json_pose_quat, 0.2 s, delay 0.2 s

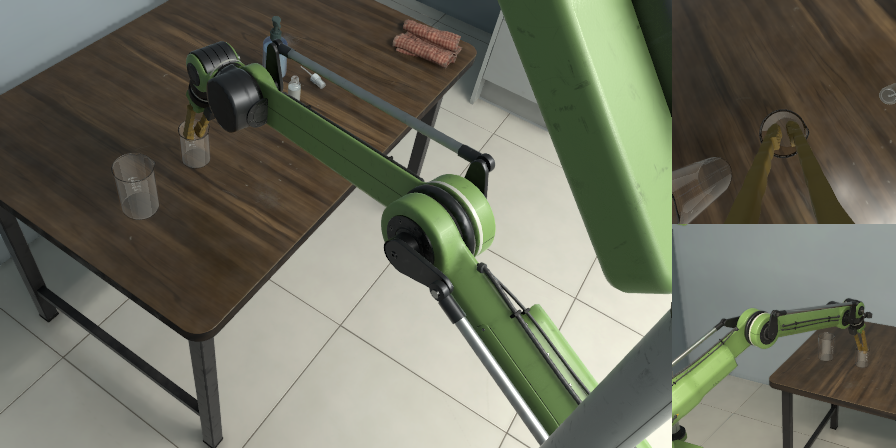R 454 1046 83, 14 36 -92, 93 -38 0, 8. Camera -336 353 1043, 59 25 -77, 49 -86 10
{"arm": {"position": [0.454, 1.046, 0.083], "rotation": [0.111, -0.814, -0.547, -0.163], "gripper": 0.008}}

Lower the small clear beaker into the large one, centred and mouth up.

{"arm": {"position": [0.454, 1.046, 0.082], "rotation": [0.110, -0.814, -0.547, -0.163], "gripper": 0.028}}
